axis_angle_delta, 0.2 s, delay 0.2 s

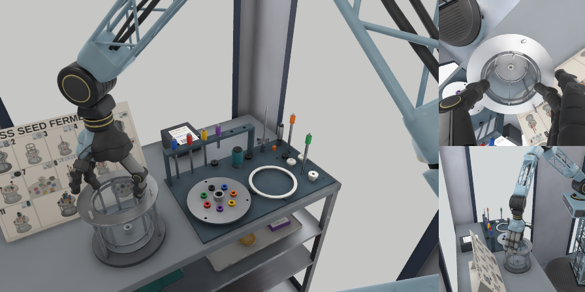R 580 454 186, 0 2 -100, 40 92 2, 93, tips 0 -58 176, 30 95 176, 0 58 178, -30 100 175. Camera 2 285 690, 81 -12 -58, -16 -99 -1

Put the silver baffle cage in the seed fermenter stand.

position: 0.0 -0.1 -0.1; rotation: 0.88 0.32 -0.34 0.1; gripper: 11.5; thumb: 0.0 -1.3 0.0; index: 0.0 2.8 -1.7; middle: 0.0 1.1 0.0; ring: 0.0 2.5 -1.7
